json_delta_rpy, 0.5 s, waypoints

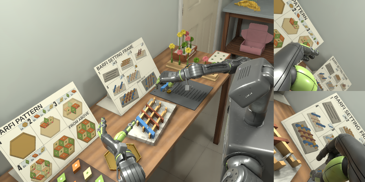R 447 -354 108, 44 -15 -88, 89 19 42, 12, tips 15 27 125, 15 66 126, 6 43 74, -10 40 66, -21 39 60. L 482 130 293, 8 -99 11, -99 -7 9, 96, tips 15 12 123, 21 -106 124, 4 -106 125, -13 -107 122, -28 -104 102. Base. Camera 158 746 932, 29 -75 -59, -95 -32 -7

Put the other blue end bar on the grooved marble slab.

{"right": {"position": {"x": 2.0, "y": -133.7, "z": -7.5}, "rotation": {"roll": 8.4, "pitch": 20.8, "yaw": -21.4}, "thumb": {"thumb_x": 0.1, "thumb_y": 0.0, "thumb_z": 0.0}, "index": {"index_x": -0.2, "index_y": -0.3, "index_z": 0.0}, "middle": {"middle_x": -0.1, "middle_y": 0.1, "middle_z": 0.2}, "ring": {"ring_x": 0.0, "ring_y": 0.1, "ring_z": 0.0}, "little": {"little_x": 0.2, "little_y": -0.1, "little_z": 0.0}}, "left": {"position": {"x": 0.1, "y": 0.1, "z": -0.1}}, "base": {"forward": 0.2, "left": 0.0, "turn_left": 0.0}}
